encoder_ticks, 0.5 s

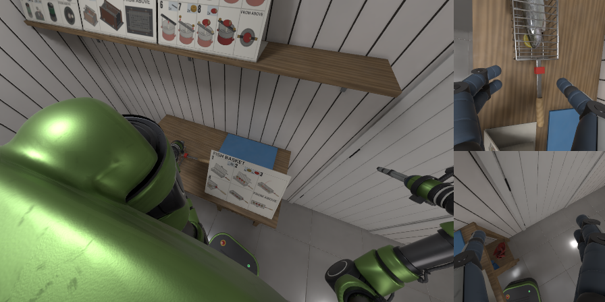R joints 21 23 122 49 -104 94, 626 -320 1332, 66 -11 -74, -17 -99 0, 126, tips 0 -75 146, 12 74 147, -12 74 147. L joints 62 -15 125 29 -58 122, 309 569 1096, 14 42 -90, 94 22 25, 80, tips 0 49 146, 12 -48 146, -12 -48 146. Torso joints 827. Base. Camera 91 44 1822, 46 35 -82, 60 -80 0
2282,2313,3433,2602,862,3117,126,0,-75,146,12,74,147,-12,74,147,2751,1873,3474,2378,1382,3439,80,0,49,146,12,-48,146,-12,-48,146,827,0,0,2048

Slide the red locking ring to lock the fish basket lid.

done
